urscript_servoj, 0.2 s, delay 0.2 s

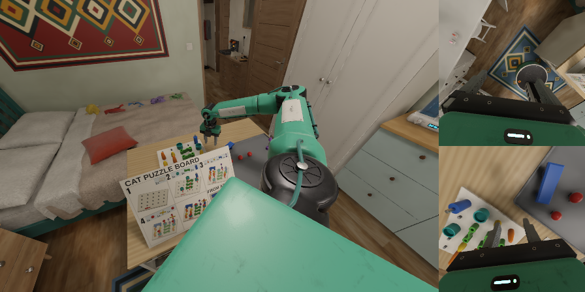R joints 85 78 -105 90 -91 69 -94, 522 -581 106, 2 0 -100, -96 -29 -2, 50. L joints 141 67 -124 99 110 -101 28, 519 461 447, 0 0 -100, 0 -100 0, 110. Torso joints 734. Base. Head -55 43. Camera 102 -68 694, 42 -60 -68, -82 -57 0
servoj([1.4809, 1.3613, -1.8334, 1.5727, -1.5927, 1.2006, -1.6487]) # right
rq_move(140) # right
servoj([2.4580, 1.1773, -2.1678, 1.7285, 1.9153, -1.7579, 0.4854]) # left
rq_move(0) # left
set_torso([0.734])
set_base([0.000, 0.000, 0.0000])
set_head([-0.9613, 0.7509])

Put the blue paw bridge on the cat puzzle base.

servoj([1.4404, 1.5266, -1.8240, 1.5692, -1.5747, 1.1785, -1.4792]) # right
servoj([2.4554, 1.1747, -2.1683, 1.7252, 1.9153, -1.7560, 0.4838]) # left
set_base([0.000, 0.000, 0.0001])
